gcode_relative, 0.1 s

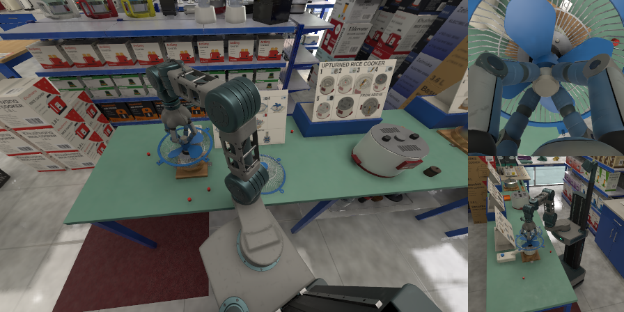R 546 90 1069, 0 0 -100, -79 61 0, 27, tips 0 -23 156, 22 0 156, 0 23 157, -23 0 156. Base. Head -28 51. Camera 7 127 1550, 56 -30 -78, -47 -88 0

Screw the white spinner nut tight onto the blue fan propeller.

G91 G1 X0.0 Y0.0 Z-0.4 A0.0 B0.0 C-7.1 S11.6
M100 (ring) -0.6 0.0 0.9
